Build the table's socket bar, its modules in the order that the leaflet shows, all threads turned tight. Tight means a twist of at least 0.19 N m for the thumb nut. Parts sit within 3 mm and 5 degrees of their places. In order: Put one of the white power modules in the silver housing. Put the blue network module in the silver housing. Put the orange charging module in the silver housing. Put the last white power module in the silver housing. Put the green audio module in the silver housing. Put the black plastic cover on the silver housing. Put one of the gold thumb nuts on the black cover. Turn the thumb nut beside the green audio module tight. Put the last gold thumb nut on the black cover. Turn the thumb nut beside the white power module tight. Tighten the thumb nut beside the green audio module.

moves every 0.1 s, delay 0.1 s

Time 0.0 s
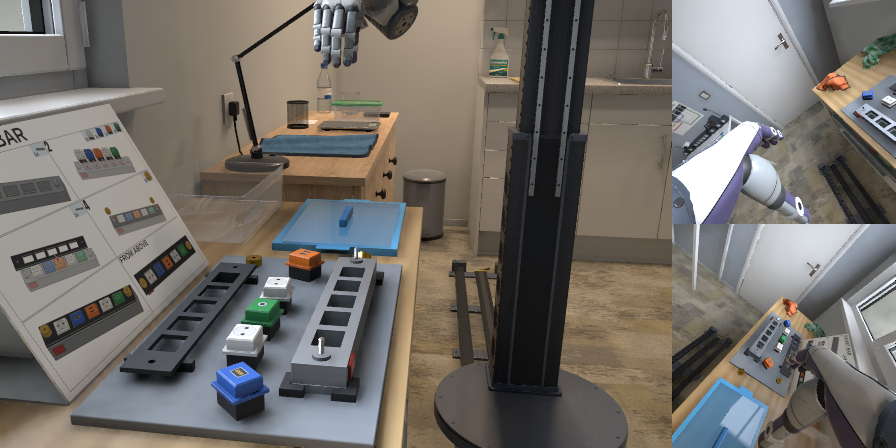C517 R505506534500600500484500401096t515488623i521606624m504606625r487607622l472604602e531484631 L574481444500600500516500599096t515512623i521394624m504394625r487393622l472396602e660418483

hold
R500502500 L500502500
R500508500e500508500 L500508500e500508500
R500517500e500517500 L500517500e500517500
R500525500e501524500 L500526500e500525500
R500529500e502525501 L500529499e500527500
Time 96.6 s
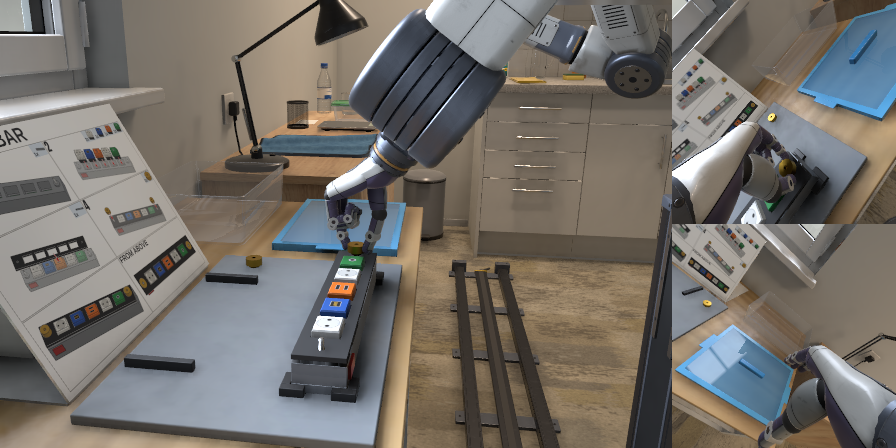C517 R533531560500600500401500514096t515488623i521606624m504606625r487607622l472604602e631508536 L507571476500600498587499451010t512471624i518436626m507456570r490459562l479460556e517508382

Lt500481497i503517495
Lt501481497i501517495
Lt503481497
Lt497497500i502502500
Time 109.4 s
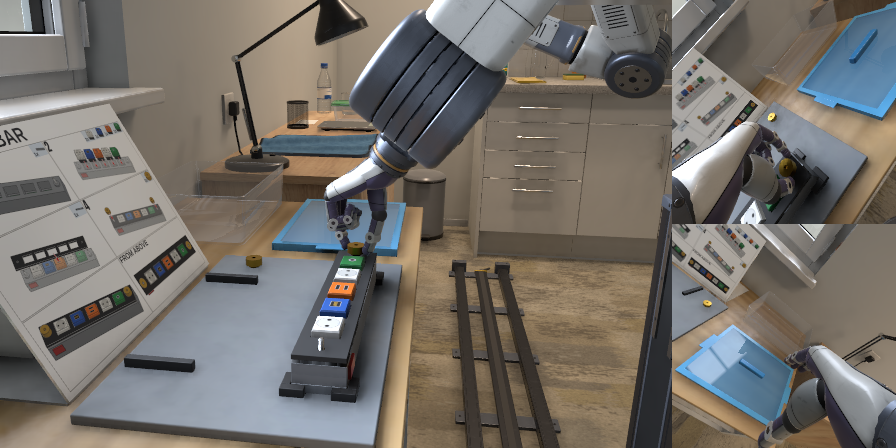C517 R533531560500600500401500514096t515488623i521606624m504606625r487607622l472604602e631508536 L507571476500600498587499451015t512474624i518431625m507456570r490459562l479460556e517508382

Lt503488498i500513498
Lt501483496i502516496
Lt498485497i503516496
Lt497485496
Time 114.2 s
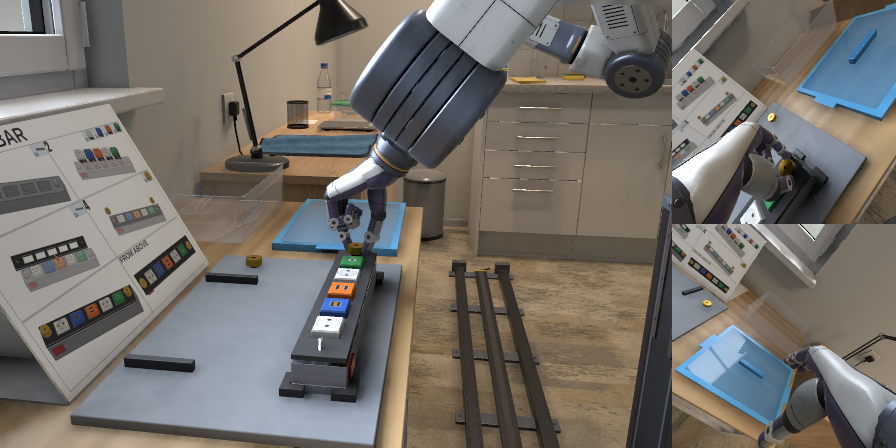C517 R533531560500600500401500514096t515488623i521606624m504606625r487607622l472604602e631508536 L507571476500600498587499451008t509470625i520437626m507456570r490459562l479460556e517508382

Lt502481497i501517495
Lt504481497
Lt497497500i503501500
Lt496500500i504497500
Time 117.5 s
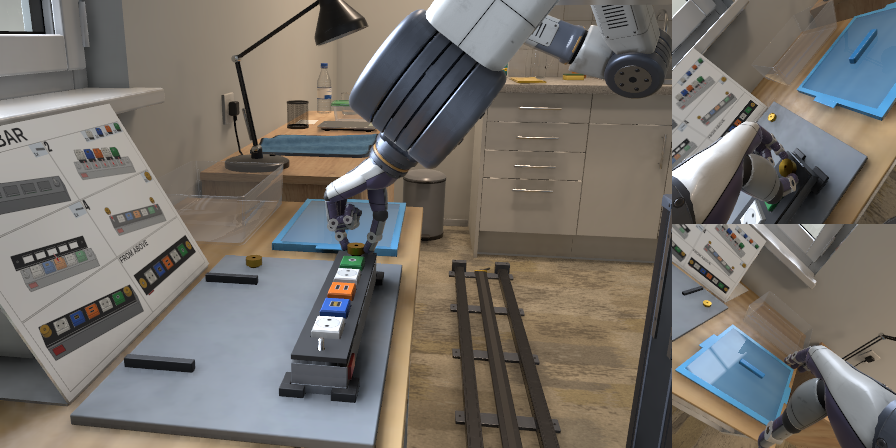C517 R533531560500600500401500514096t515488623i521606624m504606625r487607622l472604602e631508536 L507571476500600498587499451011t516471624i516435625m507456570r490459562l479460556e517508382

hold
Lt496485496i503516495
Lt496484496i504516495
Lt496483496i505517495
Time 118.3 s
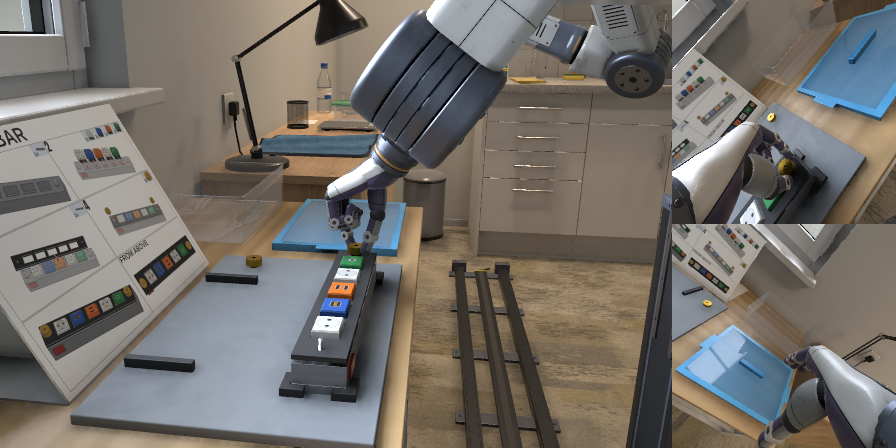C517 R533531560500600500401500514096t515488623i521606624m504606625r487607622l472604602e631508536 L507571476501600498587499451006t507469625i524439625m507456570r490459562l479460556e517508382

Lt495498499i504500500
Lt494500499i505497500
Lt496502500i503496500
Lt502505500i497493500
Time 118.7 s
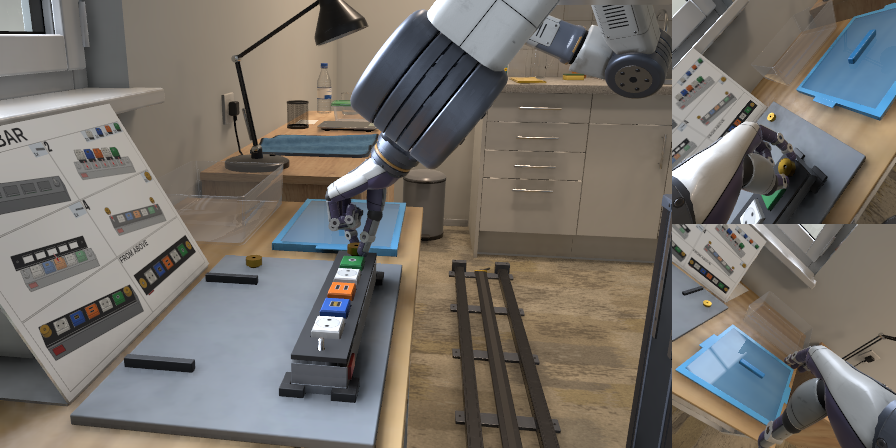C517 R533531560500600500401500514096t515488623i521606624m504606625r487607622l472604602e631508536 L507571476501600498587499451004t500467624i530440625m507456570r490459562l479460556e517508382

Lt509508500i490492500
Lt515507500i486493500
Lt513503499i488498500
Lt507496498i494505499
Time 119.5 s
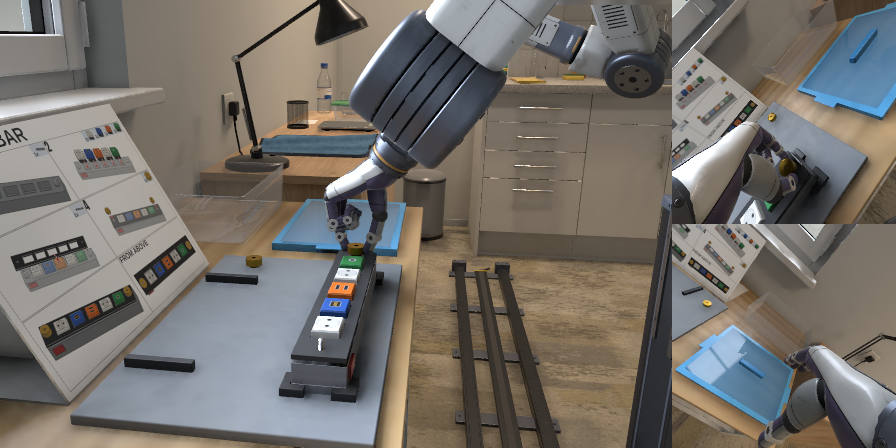C517 R533531560500600500401500514096t515488623i521606624m504606625r487607622l472604602e631508536 L507571476500600498587499451010t516471624i515435625m507456570r490459562l479460556e517508382

Lt497485496i503516495
Lt498484496i504516495
Lt498483496i504517495
Lt499482496i504517494
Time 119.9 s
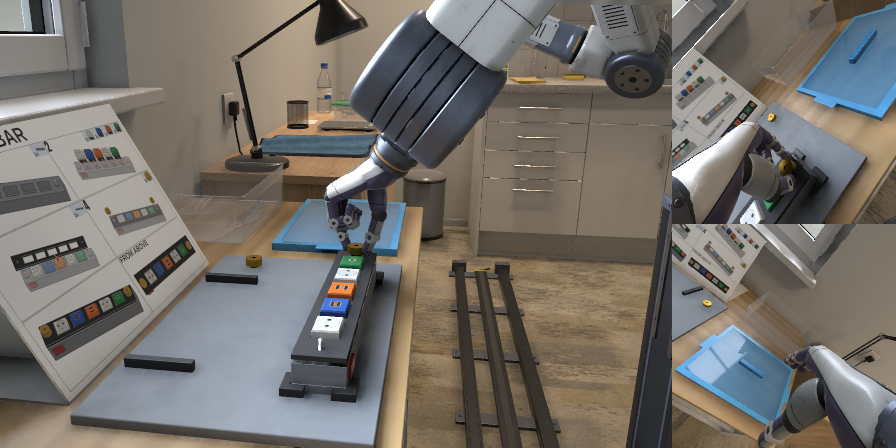C517 R533531560500600500401500514096t515488623i521606624m504606625r487607622l472604602e631508536 L507571476500600498587499451009t511470624i518436626m507456570r490459562l479460556e517508382

Lt500481497i502517495
Li500517495
Lt504482497i498516495
Lt498498500i503501500
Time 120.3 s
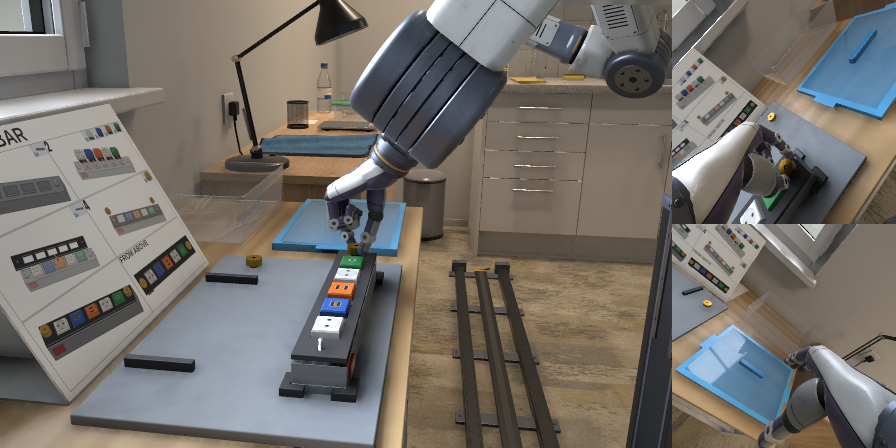C517 R533531560500600500401500514096t515488623i521606624m504606625r487607622l472604602e631508536 L507571476501600498587499451003t503467624i526440625m507456570r490459562l479460556e517508382

Lt496501500i504498500
Li504497500
Lt500504500i500495500
Lt506507500i493493500
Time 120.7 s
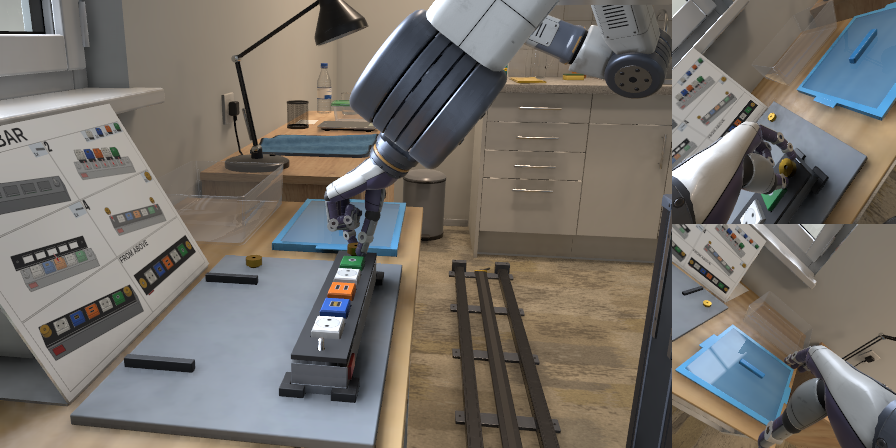C517 R533531560500600500401500514096t515488623i521606624m504606625r487607622l472604602e631508536 L507571476500600498587499451004t500467625i530440625m507456570r490459562l479460556e517508382

Lt513508500i487493500
Lt515506500i486495500
Lt510499499i492501499
Lt505491498i498509498
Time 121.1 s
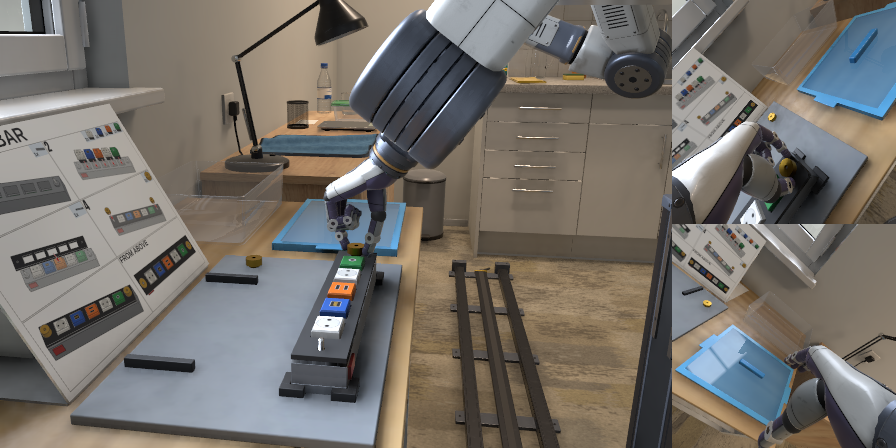C517 R533531560500600500401500514096t515488623i521606624m504606625r487607622l472604602e631508536 L507571476500600498587499451015t512474625i518432625m507456570r490459562l479460556e517508382

Lt502484497i502516497
Lt497485496i502516496
hold
Lt497485496i503515495
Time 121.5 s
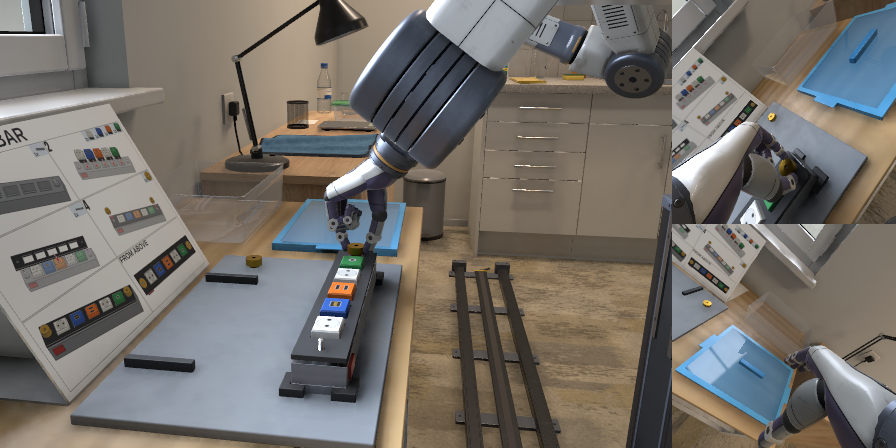C517 R533531560500600500401500514096t515488623i521606624m504606625r487607622l472604602e631508536 L507571476500600498587499451010t515471624i515436625m507456570r490459562l479460556e517508382

Lt497485496i504516495
Lt498484496i505516495
Lt498482496i504516495
Lt499481496i503516495
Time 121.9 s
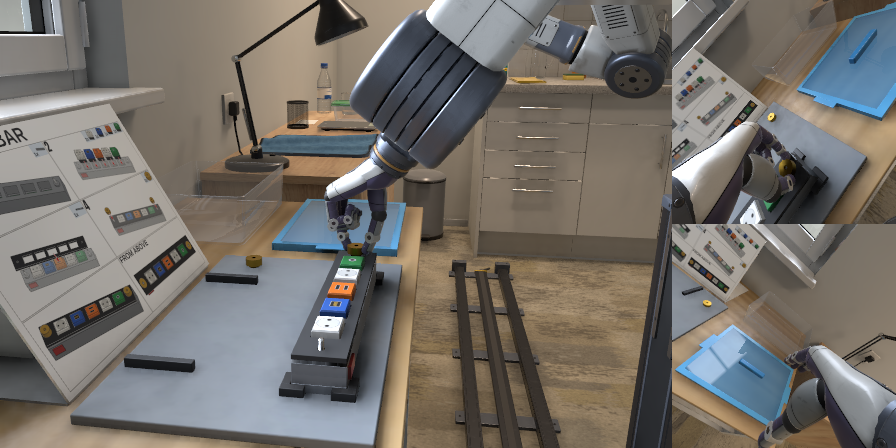C517 R533531560500600500401500514096t515488623i521606624m504606625r487607622l472604602e631508536 L507571476500600498587499451009t510470624i520437625m507456570r490459562l479460556e517508382

Lt500481497i501517495
Lt502481497
Lt497496500i503503500
Lt497499500i504500500
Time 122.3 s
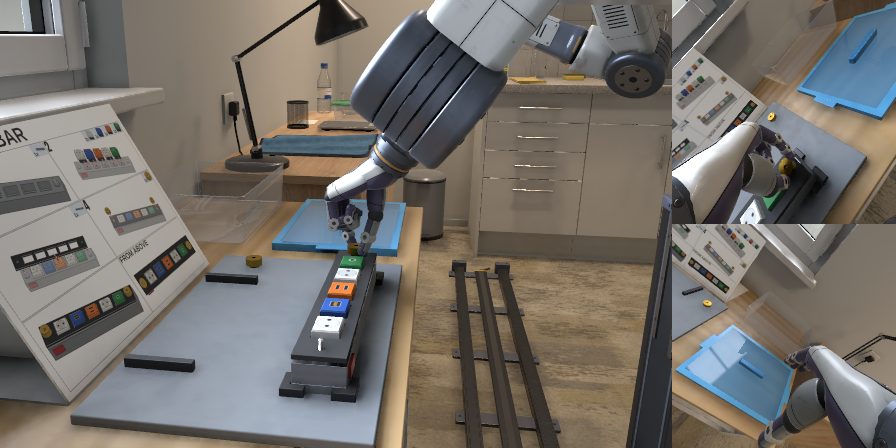C517 R533531560500600500401500514096t515488623i521606624m504606625r487607622l472604602e631508536 L507571476500600498587499451003t503467625i526441625m507456570r490459562l479460556e517508382

Lt496500500i505498500
Lt498502500i502496500
Lt504505499i496493500
Lt511508499i489492500
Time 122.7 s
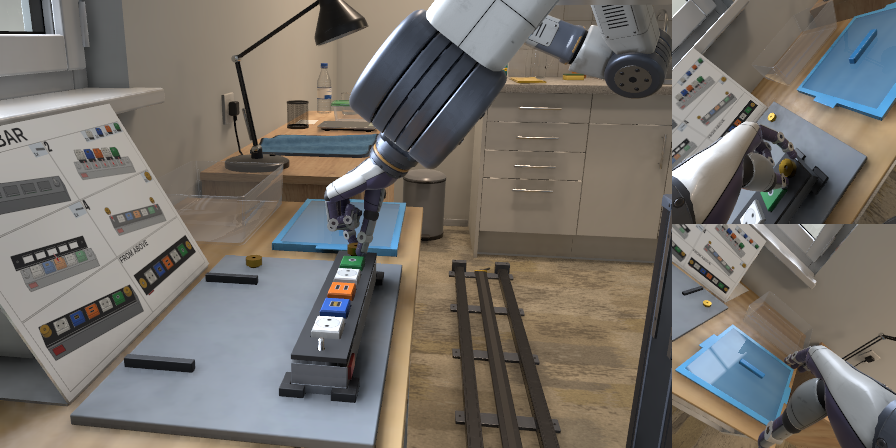C517 R533531560500600500401500514096t515488623i521606624m504606625r487607622l472604602e631508536 L507571476500600498587499451005t500467625i531439625m507456570r490459562l479460556e517508382

Lt515507500i485494500
Lt512502500i489499500
Lt506494499i495506499
Lt503487497i501514497
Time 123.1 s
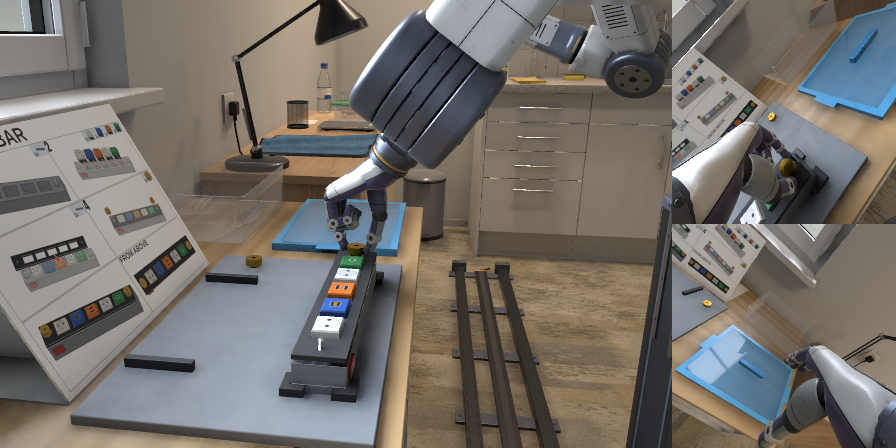C517 R533531560500600500401500514096t515488623i521606624m504606625r487607622l472604602e631508536 L507571476500600498587499451015t515474625i515432625m507456570r490459562l479460556e517508382

Lt501484496i502517496
Lt498485496
Li503515496
Lt498484496i504515495
Lt497483496i504516495
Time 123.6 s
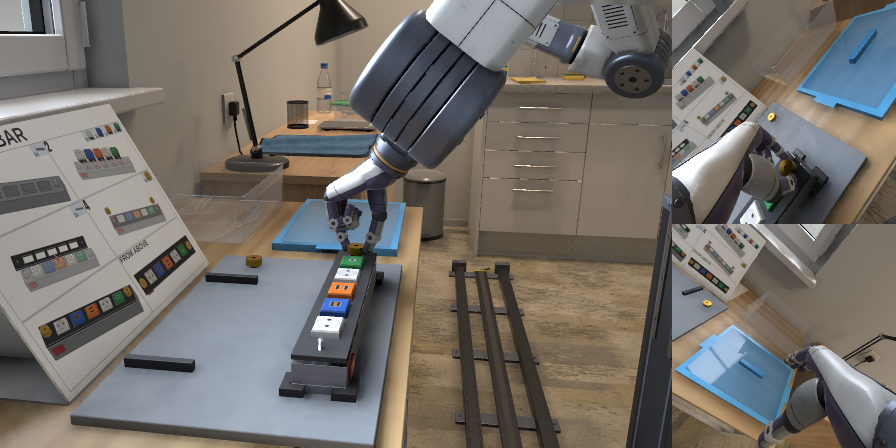C517 R533531560500600500401500514096t515488623i521606624m504606625r487607622l472604602e631508536 L507571476500600498587499451010t514471624i516436625m507456570r490459562l479460556e517508382

Lt497482496i504516495
Lt498481496i503516495
Lt500481496i503517495
Lt502481497i501517495
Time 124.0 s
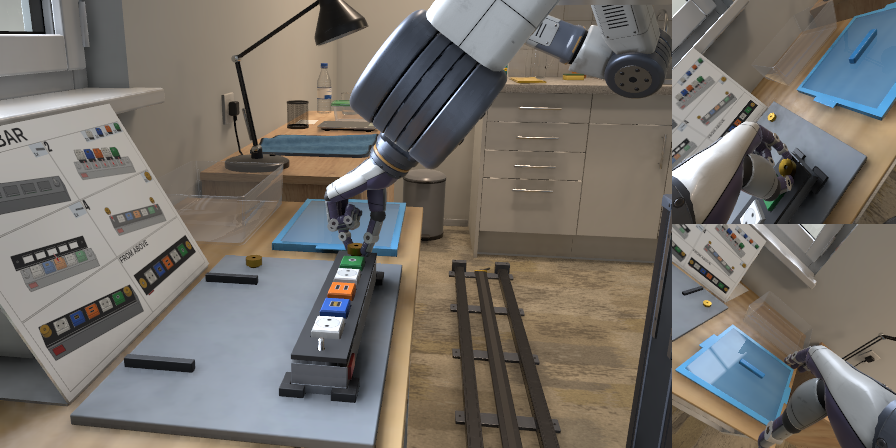C517 R533531560500600500401500514096t515488623i521606624m504606625r487607622l472604602e631508536 L507571476500600498587499451008t508470625i522438626m507456570r490459562l479460556e517508382

Lt504481497
Lt497497500i503501500
Lt495500500i504497500
Lt497502500
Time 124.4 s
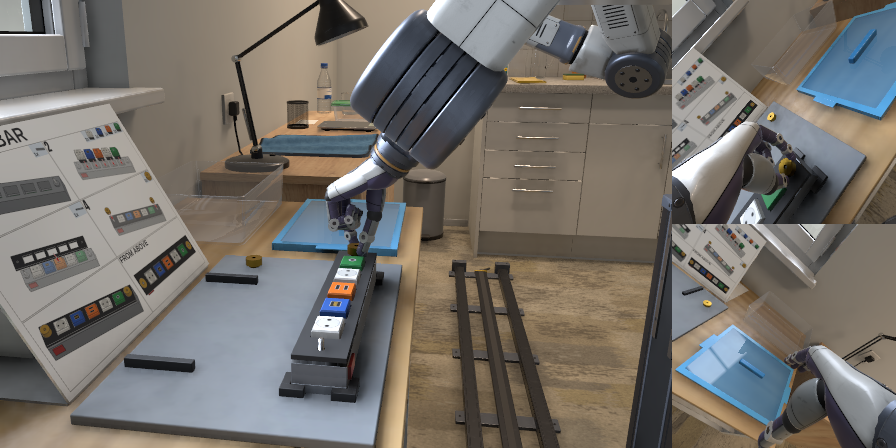C517 R533531560500600500401500514096t515488623i521606624m504606625r487607622l472604602e631508536 L507571476501600498587499451002t501466625i528442625m507456570r490459562l479460556e517508382

L499501500t502504499i499494500
Lt508507499i491492500
Lt514507499i486492500
Lt514505500i487495500
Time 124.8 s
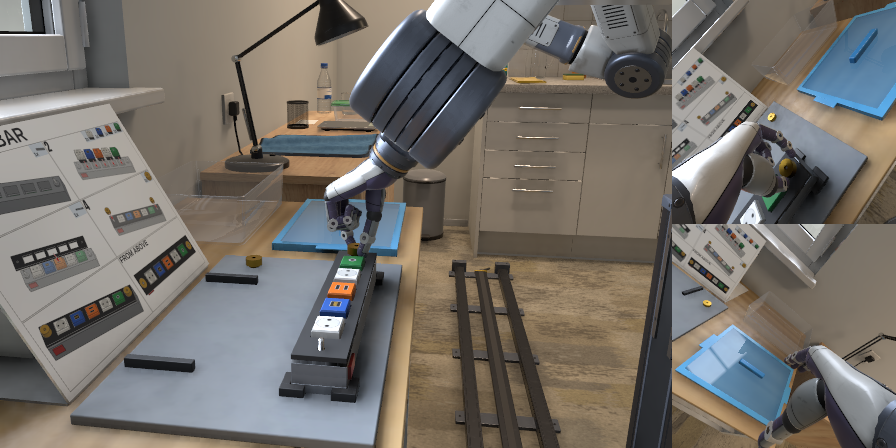C517 R533531560500600500401500514096t515488623i521606624m504606625r487607622l472604602e631508536 L507571476500600498587499451012t505472624i525434625m507456570r490459562l479460556e517508382

Lt509498499i493503499
Lt504489498i499511498
Lt501483497i502517497
Lt497485497i502516497
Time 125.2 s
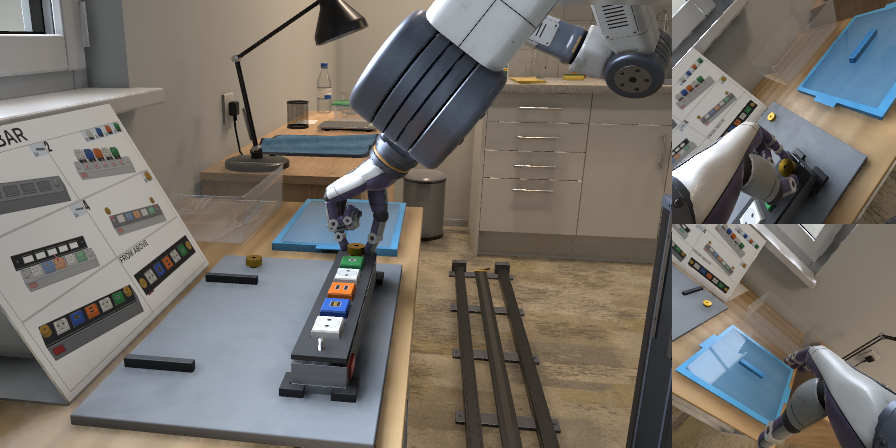C517 R533531560500600500401500514096t515488623i521606624m504606625r487607622l472604602e631508536 L507571476500600498587499451011t517471624i515435625m507456570r490459562l479460556e517508382

Li502516496
Lt496485496i503516495
Li504516495
Lt497483496i505516495
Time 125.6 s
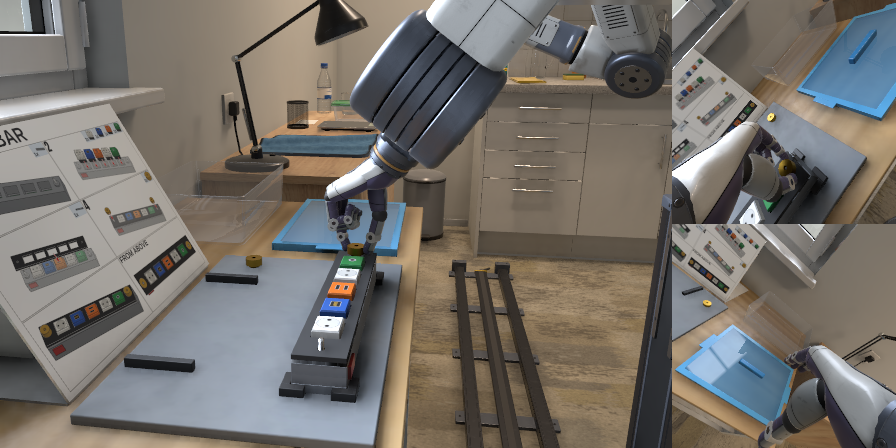C517 R533531560500600500401500514096t515488623i521606624m504606625r487607622l472604602e631508536 L507571476500600498587499451010t514471625i516436626m507456570r490459562l479460556e517508382

Lt497482496i504517495
Lt498481496i503517494
Lt499481497i500517495
Lt501481497i499516495
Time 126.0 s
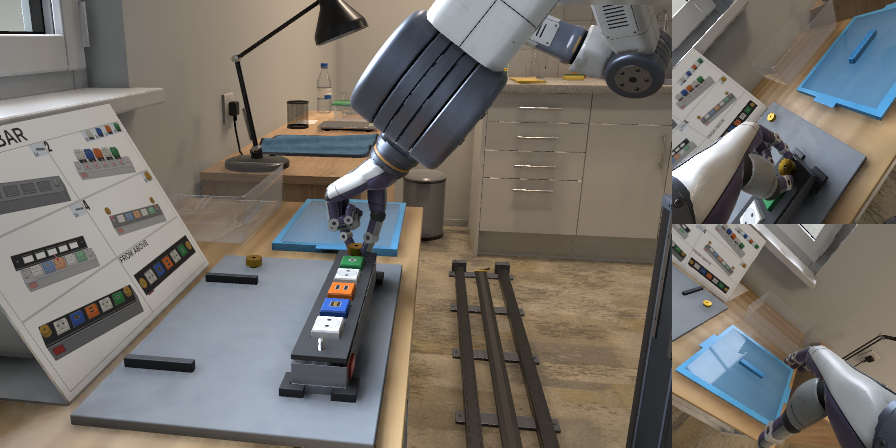C517 R533531560500600500401500514096t515488623i521606624m504606625r487607622l472604602e631508536 L507571476501600498587499451007t508469625i524439625m507456570r490459562l479460556e517508382

Lt495496499i503502500
Lt494499499i504499500
Lt493500499i504496500
Lt498502500i501495500
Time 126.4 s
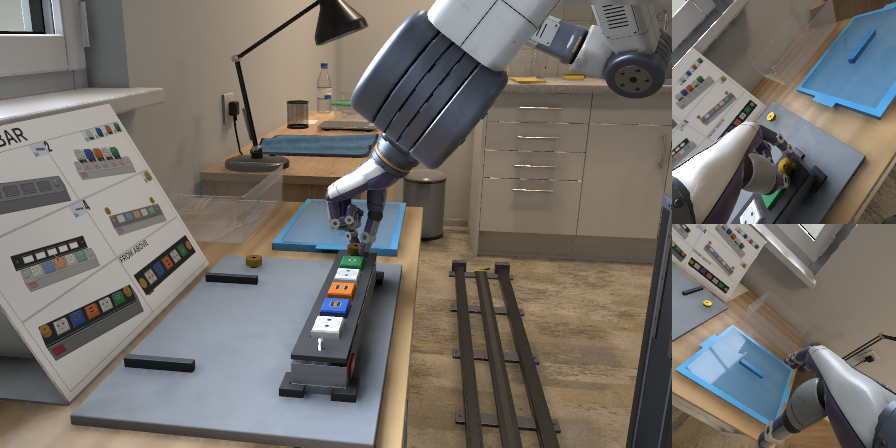C517 R533531560500600500401500514096t515488623i521606624m504606625r487607622l472604602e631508536 L507571476501600498587499451004t501467625i530441625m507456570r490459562l479460556e517508382

Lt505506500i495493500
Lt512507499i488492500
Lt515506499i486494500
Lt511501499i490500500
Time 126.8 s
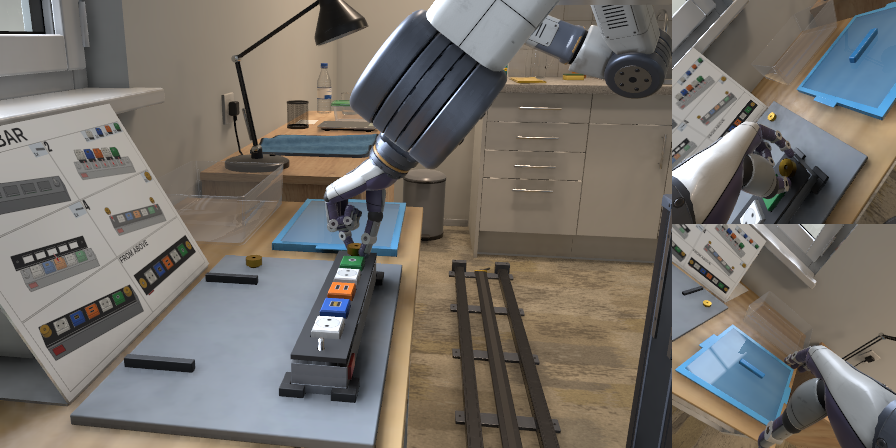C517 R533531560500600500401500514096t515488623i521606624m504606625r487607622l472604602e631508536 L507571476500600498587499451014t509473625i522433625m507456570r490459562l479460556e517508382

Lt505493499i496508499
Lt502485497i501515497
Lt500483496i502517496
Lt497485496
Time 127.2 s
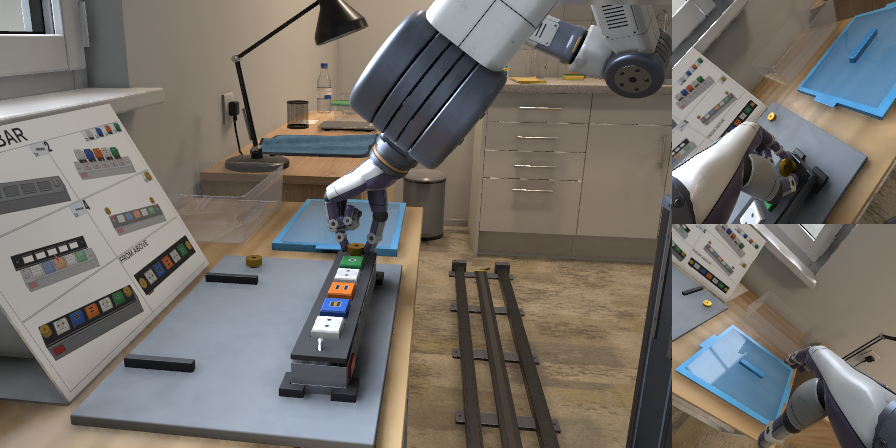C517 R533531560500600500401500514096t515488623i521606624m504606625r487607622l472604602e631508536 L507571476500600498587499451011t516472624i515435625m507456570r490459562l479460556e517508382

Li503516495
Lt496484496i504516495
Li505516495
Lt496482496i505517495
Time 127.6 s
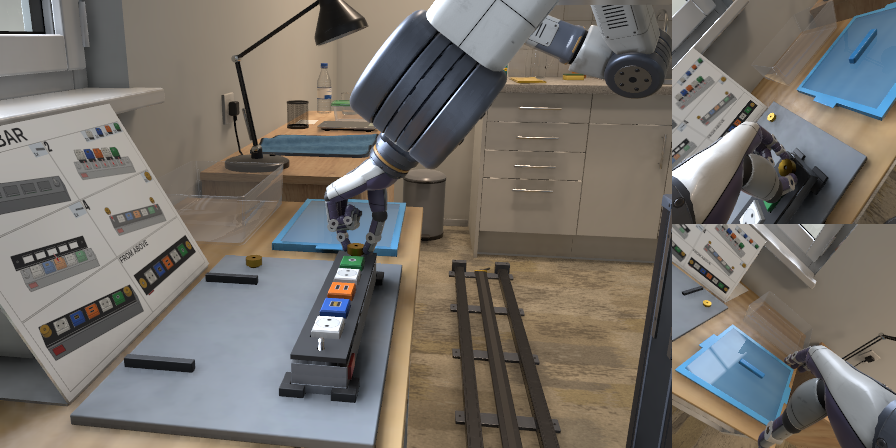C517 R533531560500600500401500514096t515488623i521606624m504606625r487607622l472604602e631508536 L507571476500600498587499451010t514471624i517436626m507456570r490459562l479460556e517508382

Lt496481496
Li501517495
Lt498481497
Li498516495
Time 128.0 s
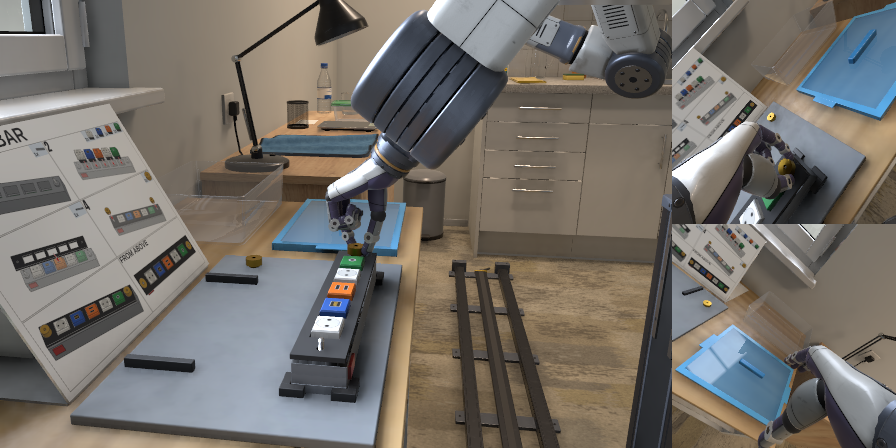C517 R533531560500600500401500514096t515488623i521606624m504606625r487607622l472604602e631508536 L508571476501600498587499451006t510469625i525440626m507456570r490459562l479460556e517508382

Lt499487498i500510497
Lt493494498i503503499
Lt489499498i505498500
Lt491500498i502495500
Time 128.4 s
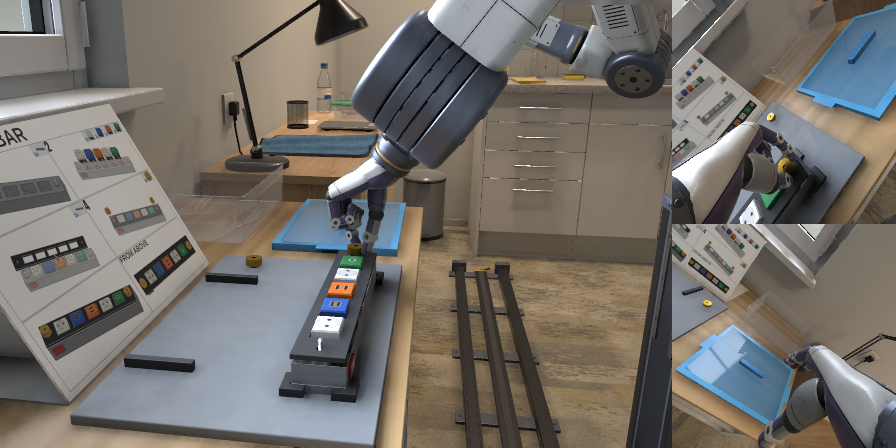C517 R533531560500600500401500514096t515488623i521606624m504606625r487607622l472604602e631508536 L508571476501600498587498451004t506469626i529443625m507456570r490459562l479460556e517508382

Lt500504499i497492500
Lt509507500i490492500
Lt513507500i487493500
Lt499499500i501501500
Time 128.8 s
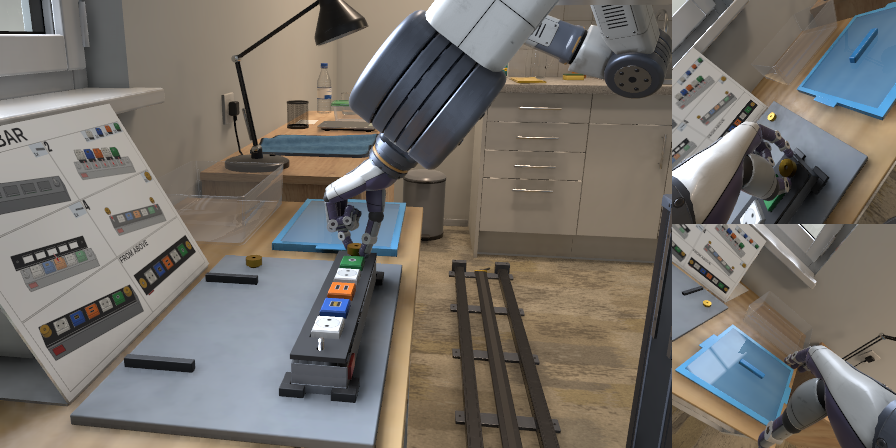C517 R533531560500600500401500514096t515488623i521606624m504606625r487607622l472604602e631508536 L507571476500600498587499451013t506473625i523433625m507456570r490459562l479460556e517508382

Lt501500500i499500500m500500502r500500501l500500501
Lt505501499i495499500m499501504r500501503l500500502
Lr500501503
L500496500t505505499i496496500r500500502l500500502e496497500
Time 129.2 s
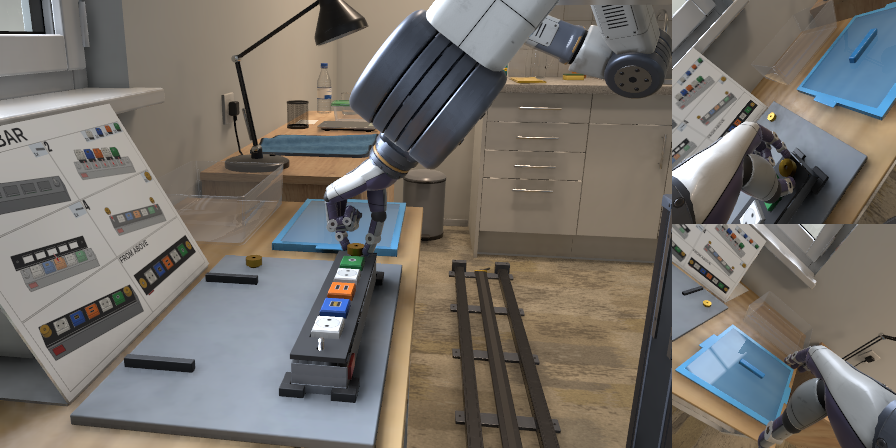C517 R533531560500600500401500514096t515488623i521606624m504606625r487607622l472604602e631508536 L507571476500600498587499451014t512474624i518432625m506456573r490459564l478460557e517508382

L500487500i498497500m500500501r500500501e493495500
L494479503t501503500e490492501
L483475508500499500500i499499500l500501501e488490505
L470479514500498500500e486489511
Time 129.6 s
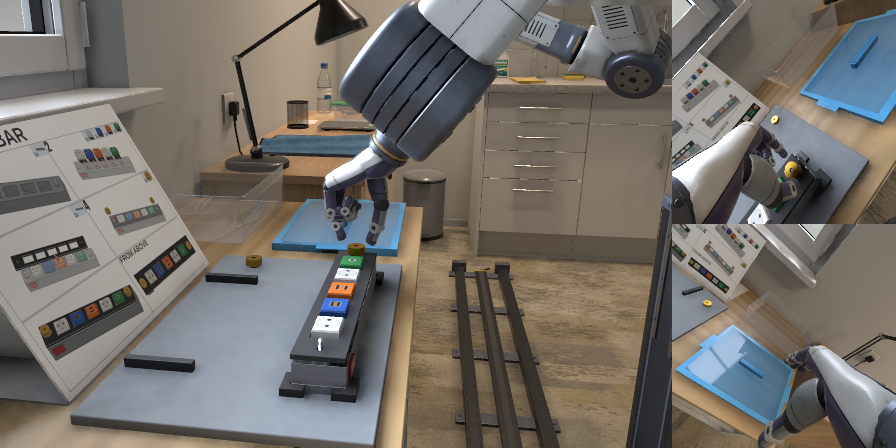C517 R533531560500600500401500514096t515488623i521606624m504606625r487607622l472604602e631508536 L506566476500600498587499451020t515478624i515429625m506457574r490460566l478460559e515507382

L457488520501498500500l501501501e485489518
L449496524501497500500e486489523
L445500525501497500500e487489526
L446502524501497500500e489489528
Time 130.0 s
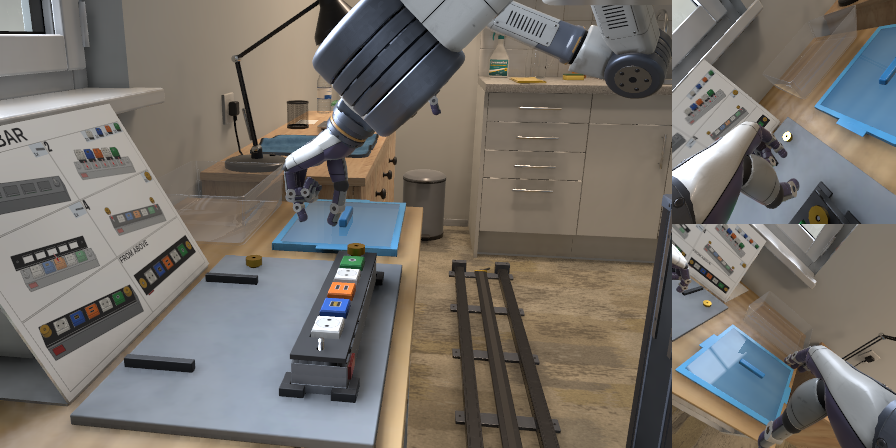C517 R533531560500600500401500514096t515488623i521606624m504606625r487607622l472604602e631508536 L487562485501600499589499455021t515478624i515429625m506457574r490460566l479461560e508501391

L449503523501497501500e491490529
L456506520501497501500e494493528
L466513515501497501500e498497524
L477518510
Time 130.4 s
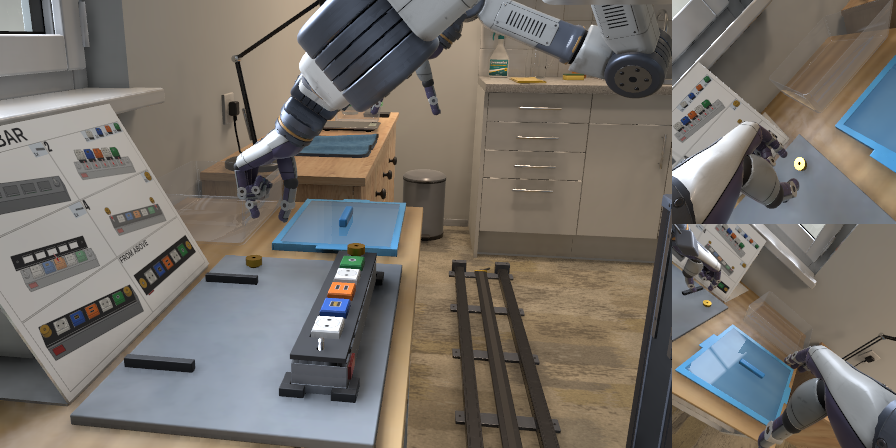C517 R533531560500600500401500514096t515488623i521606624m504606625r487607622l472604602e631508536 L471564492501600500591499458021t515478624i515428625m506457574r490460566l479461560e506498399

L489519505
L497515502
L500509500
hold
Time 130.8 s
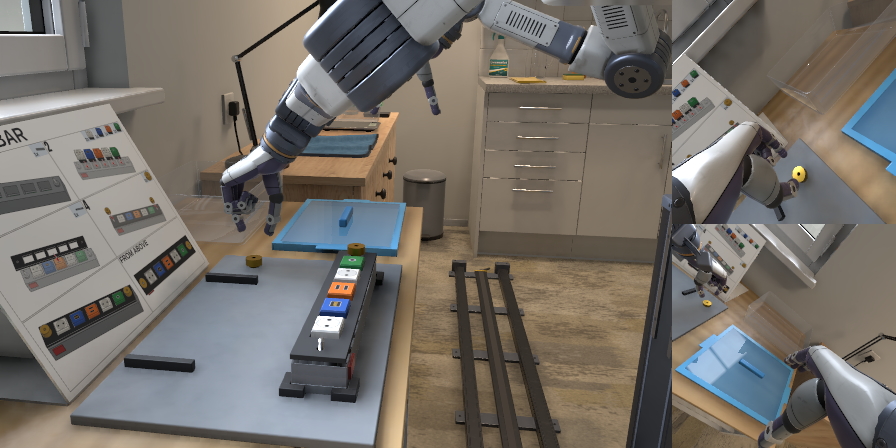C517 R533531560500600500401500514096t515488623i521606624m504606625r487607622l472604602e631508536 L467570494500600500591500459021t515478624i515428625m506457574r490460566l479461560e507499405

hold
hold
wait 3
L500509498
L500517497
